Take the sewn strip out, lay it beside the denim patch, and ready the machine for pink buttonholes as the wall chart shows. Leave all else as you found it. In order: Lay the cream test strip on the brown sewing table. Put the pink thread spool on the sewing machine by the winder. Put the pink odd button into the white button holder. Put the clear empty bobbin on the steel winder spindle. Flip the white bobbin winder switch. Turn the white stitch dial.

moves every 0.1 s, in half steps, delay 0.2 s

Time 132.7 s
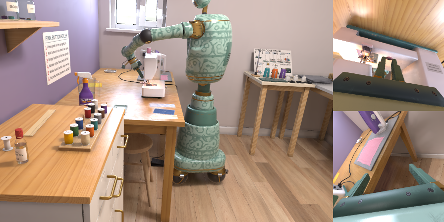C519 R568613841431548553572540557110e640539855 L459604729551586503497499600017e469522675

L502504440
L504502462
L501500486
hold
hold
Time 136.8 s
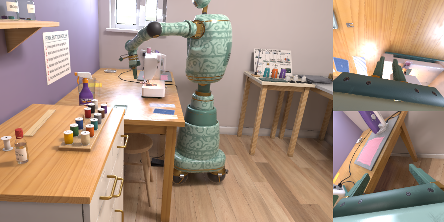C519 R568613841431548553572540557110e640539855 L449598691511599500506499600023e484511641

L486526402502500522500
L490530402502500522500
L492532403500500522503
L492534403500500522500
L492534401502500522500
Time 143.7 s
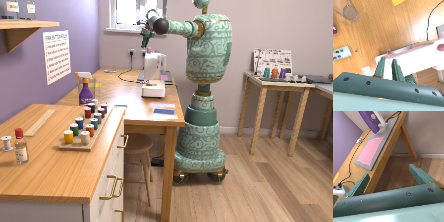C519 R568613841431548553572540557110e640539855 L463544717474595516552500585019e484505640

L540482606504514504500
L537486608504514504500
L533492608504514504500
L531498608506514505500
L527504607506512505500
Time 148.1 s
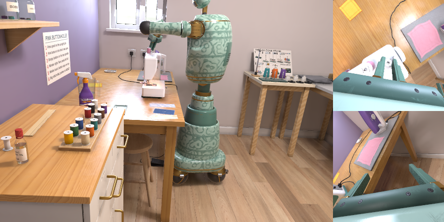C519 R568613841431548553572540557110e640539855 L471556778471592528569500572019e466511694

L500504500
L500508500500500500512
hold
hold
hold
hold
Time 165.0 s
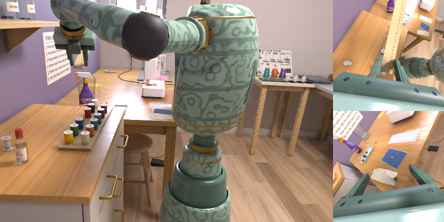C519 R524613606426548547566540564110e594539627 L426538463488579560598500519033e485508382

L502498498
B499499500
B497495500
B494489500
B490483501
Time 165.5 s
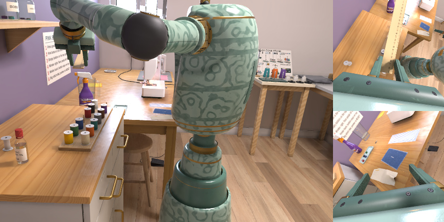C519 R525613607426549547566540564110e595539628 L426538463488579561598500519033e486508383

B486478501
B483473501
B480469501
B478465501
B476462501
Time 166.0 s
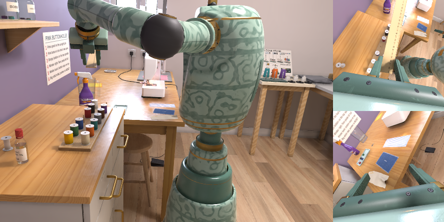C519 R535613616426548546566540564110e605539638 L437538472488579560598500520033e497508392

B475460501
B474458501
B474459501
B474459502
B475460502
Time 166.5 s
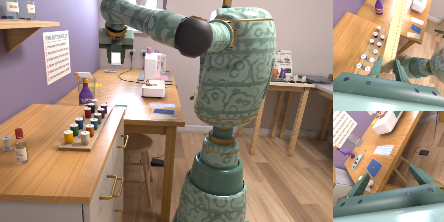C519 R554613632426548546566540564110e623539654 L456538488488579560598500520033e516508408

B477462501
B479465501
B481469501
B483474501
B487479500
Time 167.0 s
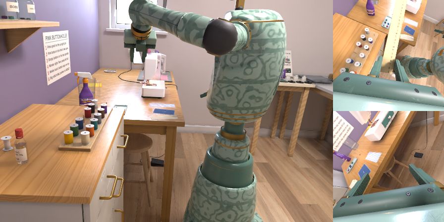C519 R570613647425548546565540564110e639539669 L473537502487579560598500520033e533508422

B491485500
B494491500
hold
B500497501
B501494501
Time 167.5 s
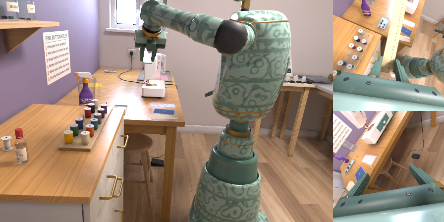C519 R576613653425548546565540565110e645539675 L479537508487579560598500520033e539508428

B501490501
B501486501
B502482502
B503479502
B503475502
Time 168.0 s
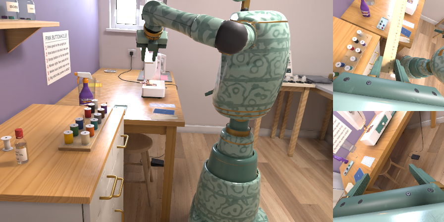C519 R577613658425548545565540565110e646539681 L481538513487579560598500521033e541508434

B503471503
B504467503
B504463504
B504460504
B505457504
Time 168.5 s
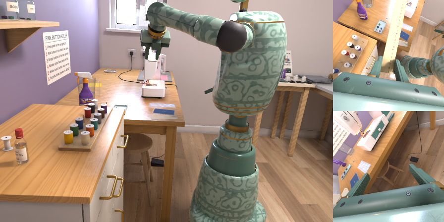C519 R578613674425548545564540566110e647539697 L484538527486579560598500522033e545508449

B505455504
B505452505
B506448505
B506446505
B507443505
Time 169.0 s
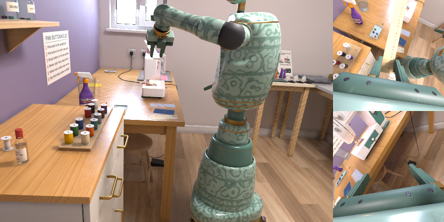C519 R580613698424548543563540567110e649539722 L488538549485579560597500524033e551508472

B507442506
B507440506
B507438506
B507437506
B507437506
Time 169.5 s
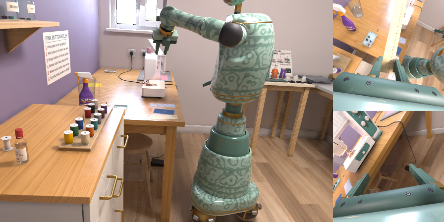C519 R582613728423548542562540568110e651539754 L493538578484579560597500526033e558508502

B507435506
B508434506
B508434507
B508433507
B507434506
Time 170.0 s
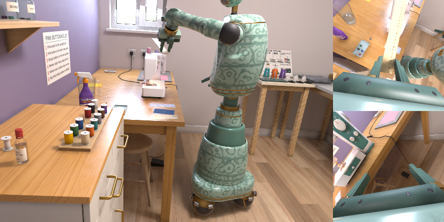C519 R584613762422548540560540569110e651539789 L498538610483579559596500528033e564508535

B507435506
B507435506
B507436506
B507437506
B508438506
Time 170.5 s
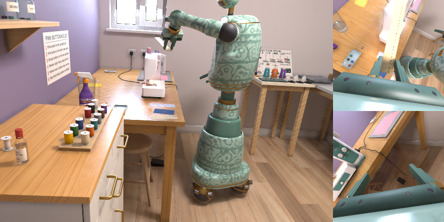C519 R585613795421548538559540571110e652539824 L503538642482579559595500530033e570508568

B507439506
B507442506
B506445506
B506446505
B506449505
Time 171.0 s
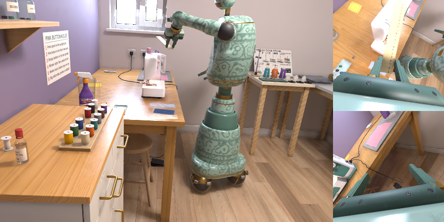C519 R585613826420549536557540572110e651539856 L506538671480579558595500532033e575508599

B506451505
B505454504
B505457504
B504460504
B504463504
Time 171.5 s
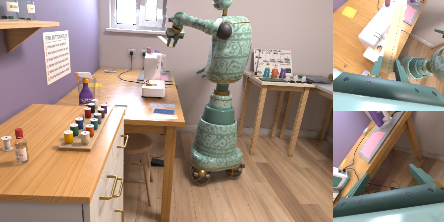C519 R584613851420548535556540573110e650539882 L508538694479579558594500534033e579508623

B504467503
B504470503
B503474502
B502478502
B502482502
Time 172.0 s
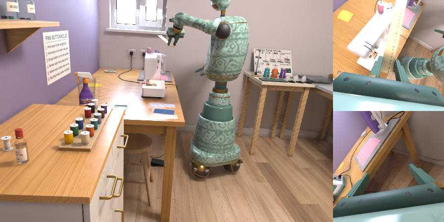C519 R584613867419549534555540573110e649539900 L509538710479579558594500535033e581508640

B501486502
B501490501
B501494500
hold
hold
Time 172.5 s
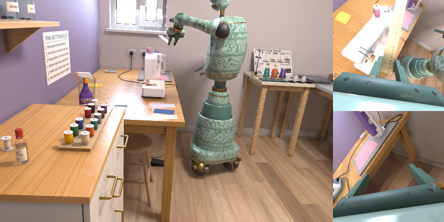C519 R584613874419548534555540574110e649539906 L510537716478579558594500535033e582508646

hold
hold
hold
hold
R494496498501498503500
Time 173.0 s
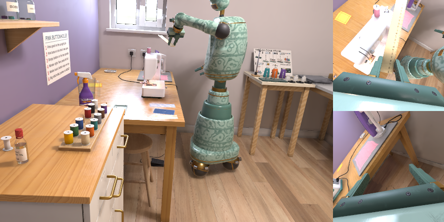C519 R584613874419548534555540574110e649539907 L510538716478579558594500535033e581508646

R482488497506496507500
R466476494510492512500
R450462490514486520500e487512500
R438448488520482527500e482514502
R427434483526482533500e480518503
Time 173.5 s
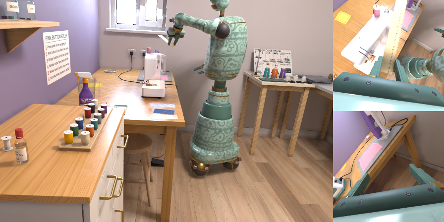C519 R577608873413539532547539579110e648541906 L510538716478579558594500535033e581508646

R419416476532480540500e479524499
R418400469538478546500e475526497
R422384462544478553500e471526498
R430368454550480561500e462528499
R441354448556484568500e458530499
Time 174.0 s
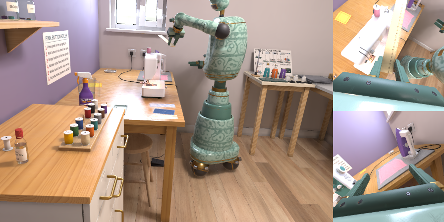C519 R557585866402495520519524595110e642547906 L510537716478579558594500535033e581508646

R459344440560488574500e451528499
R481342431562492581500e445526499
R506342421564498590500e439524498
R532354416564506597500e434522499
R556372414561512604500e427518500
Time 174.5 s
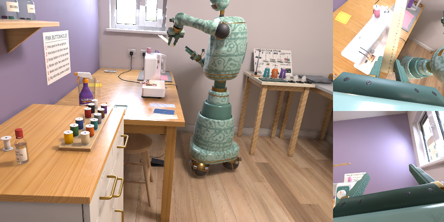C519 R549545849429430492510478597110e629554905 L510538716478579558594500535033e581508646

R576396411557516609500e423510501
R589424412555520617500e418502501
R596458416548522623500e416496501
R593492422540522626500e415490500
R582524428533522630500e415480500
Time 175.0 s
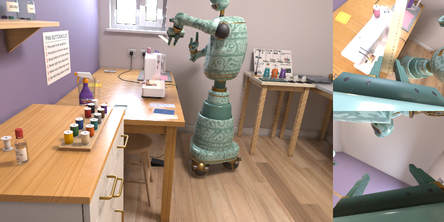C519 R568521827511412455558469575110e609556905 L510538716478579558594500535033e581508646

R566552439527520634500e415472500
R541574453522514634500e416464501
R511588466518508635500e419456500
R481592478515502632500e424450497
R451590488514498629500e430444497
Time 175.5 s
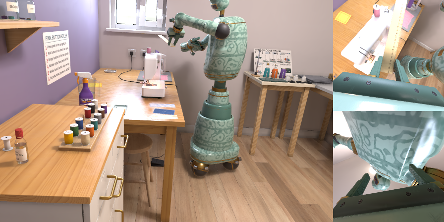C519 R582535812573480435567539563110e588549904 L510538716478579558594500535033e581508646

R425578500514494623500e439442498
R405562509516488617500e443438498
R392542515517486609500
R383522520517484603500
R382502524518482594500
